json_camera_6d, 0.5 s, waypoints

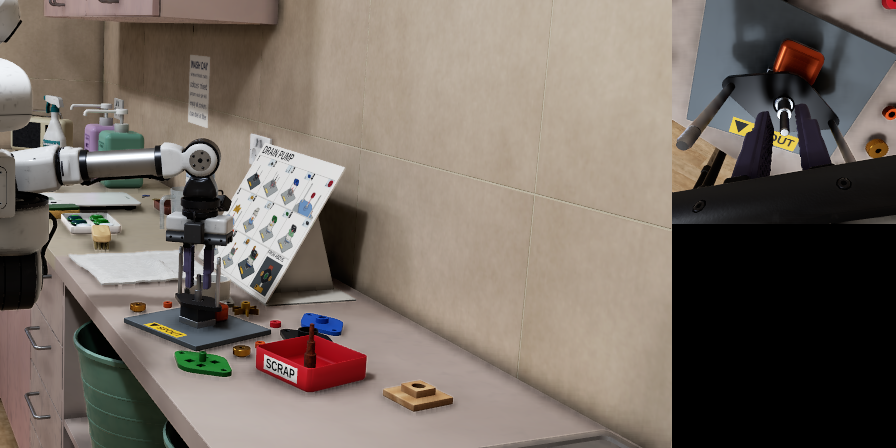R -248 103 1779, -5 98 18, 99 8 -14, 21. Base. Camera 1434, 6 -98 -18
{"arm": {"position": [-0.248, 0.103, 1.779], "rotation": [0.151, -0.169, 0.974, 0.987, 0.076, -0.140], "gripper": 0.021}, "base": [0.000, 0.000, 0.000]}

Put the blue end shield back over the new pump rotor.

{"arm": {"position": [-0.225, 0.057, 1.778], "rotation": [0.101, -0.175, 0.979, 0.994, 0.066, -0.090], "gripper": 0.021}, "base": [0.000, 0.000, 0.000]}
